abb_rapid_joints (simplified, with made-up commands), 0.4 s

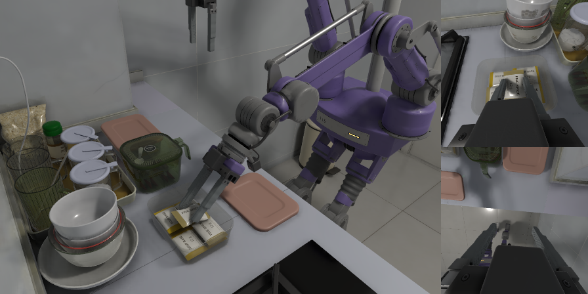R joints 0 27 63 0 82 0, 541 -179 278, 0 0 -100, 0 -100 0, 80. L joints -1 48 100 -2 38 2, 797 163 55, 69 0 -72, 0 -100 0, 36. Torso joints 283. Camera 1054 594 546, -50 -66 -55, -81 59 3
T_ROB_R: MoveAbsJ [0.3,26.5,63.1,0.0,82.0,-0.2], v10, fine, tool0;
T_ROB_R: g_MoveTo 80.0;
T_ROB_L: MoveAbsJ [-1.2,47.8,99.9,-1.7,38.0,2.0], v10, fine, tool0;
T_ROB_L: g_MoveTo 36.2;
Set_torso [282.8];

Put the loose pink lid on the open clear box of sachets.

T_ROB_L: MoveAbsJ [-1.3,49.0,101.2,-1.8,38.1,2.2], v40, fine, tool0;
T_ROB_L: g_MoveTo 60.0;
